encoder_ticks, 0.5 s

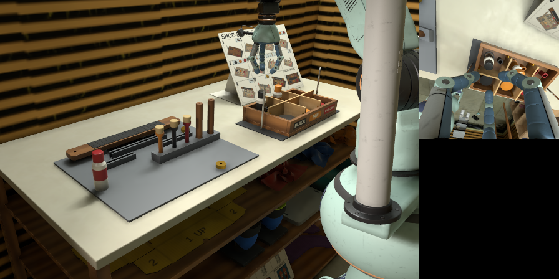R joints 27 32 80 3 63 73, 493 -255 195, -3 0 -100, -20 -98 0, 40, tips 0 -28 146, 24 14 146, -24 14 147. Torso joints 271. Base. Camera -281 782 527, 64 -64 -43, -70 -71 2
2355,2413,2956,2088,2760,2879,40,0,-28,146,24,14,146,-24,14,147,271,0,0,2048

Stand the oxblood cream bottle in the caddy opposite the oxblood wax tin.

2217,2340,3092,2077,2694,3019,40,0,-28,146,25,14,146,-24,14,147,271,0,0,2048
